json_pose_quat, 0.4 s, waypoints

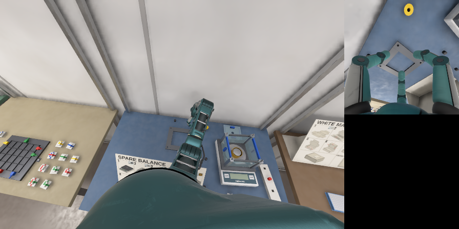R 508 -313 135, -4 6 -100, -96 28 6, 61, tips 0 -39 152, 34 19 152, -33 19 152. Base. Camera 100 -23 876, 56 -18 -81, -30 -95 0
{"arm": {"position": [0.508, -0.313, 0.135], "rotation": [0.000, 0.599, -0.800, -0.035], "gripper": 0.061, "thumb": [0.000, -0.039, 0.152], "index": [0.034, 0.019, 0.152], "middle": [-0.033, 0.019, 0.152]}, "base": [0.000, 0.000, 0.000]}

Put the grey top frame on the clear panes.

{"arm": {"position": [0.515, -0.292, 0.014], "rotation": [0.000, 0.632, -0.775, -0.001], "thumb": [0.000, -0.038, 0.152], "index": [0.033, 0.019, 0.152]}}
